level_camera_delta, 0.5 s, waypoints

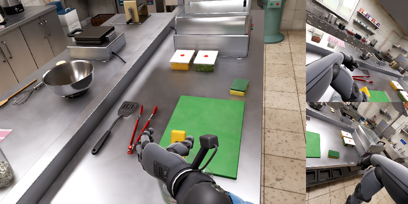R 568 356 785, 0 100 0, -42 0 91, 96, tips 17 -13 122, 29 106 124, 6 107 125, -18 107 121. L -16 398 409, 25 37 90, 96 0 -27, 76, tips 17 0 124, 28 -92 125, 6 -93 125, -17 -93 121. Camera 660, -8 58 81, 99 13 0

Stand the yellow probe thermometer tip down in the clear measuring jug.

R500500500500500500500 L497492492500500500500t500500500i500500500m500500500r500500500
